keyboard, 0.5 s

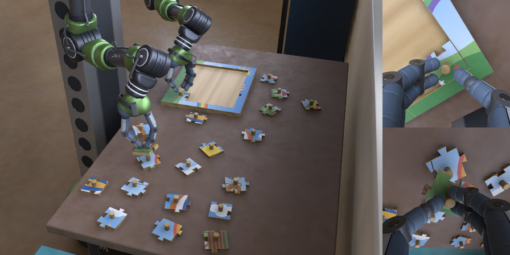R -138 769 1017, 15 97 -19, 98 -12 16, 5, tips 0 -11 145, 12 11 147, -12 12 147. L -37 797 1379, 2 100 -4, -85 -1 -53, 17, tips 0 18 146, 12 -16 147, -12 -17 147. Base. Camera 852, 0 58 82, 100 0 0

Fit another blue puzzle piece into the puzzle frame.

R> d135 r6 w123 i15 e32 l24 x1 L> d106 r8 s12 i1 q9 j1
